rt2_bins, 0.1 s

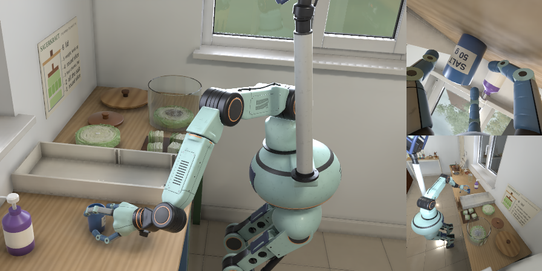R 510 464 45, 90 -26 -35, 29 96 1, 83, tips 0 -73 148, 31 18 146, -34 20 147. Base. Camera 135 1527 924, 6 -88 -47, -99 -10 5

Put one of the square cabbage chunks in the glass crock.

0 128 128 128 128 128 128 91 128 128 128 128 128 128 128 128 128 128 128 128
